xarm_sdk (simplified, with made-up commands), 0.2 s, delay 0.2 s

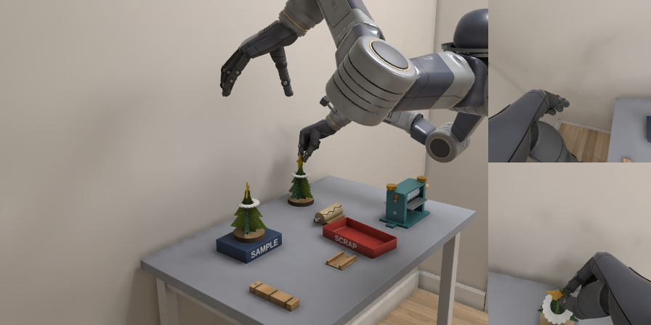R 662 -254 147, 13 48 -87, 96 -29 -1, 0, tips 15 39 125, 17 53 126, 7 44 67, -10 41 61, -22 40 55. L 461 308 472, 14 -8 -99, -86 -51 -8, 96, tips 15 12 123, 21 -106 124, 4 -106 125, -13 -107 122, -28 -104 102. Base. Camera -92 1168 652, 54 -78 -31, -83 -56 -4
right.set_servo_cartesian([662.4, -254.3, 146.9, -179.1, -29.6, 72.9])
right.set_gripper_position(0)
right.move_thumb(15.0, 39.2, 125.0)
right.move_index(16.7, 53.0, 126.1)
right.move_middle(6.6, 43.6, 67.5)
right.move_ring(-9.8, 41.0, 60.6)
right.move_little(-21.7, 39.9, 54.6)
left.set_servo_cartesian([460.8, 308.5, 471.9, -175.2, -8.1, -60.2])
left.set_gripper_position(850)
left.move_thumb(15.1, 12.0, 123.1)
left.move_index(21.1, -105.7, 124.2)
left.move_middle(4.0, -106.2, 125.3)
left.move_ring(-12.5, -106.9, 121.6)
left.move_little(-28.1, -104.4, 102.2)
base.move(0.0, 0.0, 0.0)

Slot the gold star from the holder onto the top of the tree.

right.set_servo_cartesian([662.2, -254.3, 143.9, -179.1, -29.6, 72.9])
right.move_thumb(15.8, 45.9, 123.1)
right.move_index(17.4, 46.3, 123.8)
right.move_middle(6.6, 43.6, 67.6)
right.move_ring(-9.9, 41.1, 60.8)
right.move_little(-21.4, 39.9, 54.6)
base.move(0.1, 0.0, 0.0)
